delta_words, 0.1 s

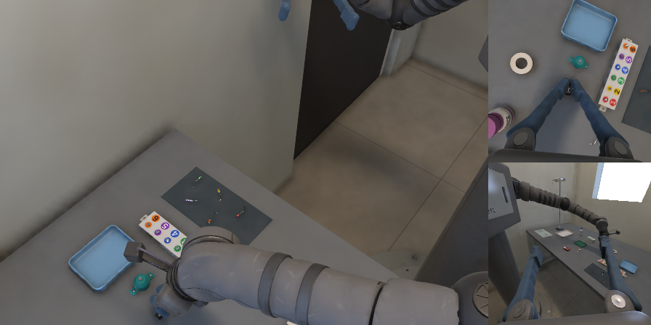R 139 515 785, 11 7 -99, -96 -23 -12, 124. L -148 795 349, -40 89 20, 45 0 89, 3. Camera 831, 0 77 64, 100 1 0

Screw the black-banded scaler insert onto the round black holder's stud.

L right 0 cw 2 close 3
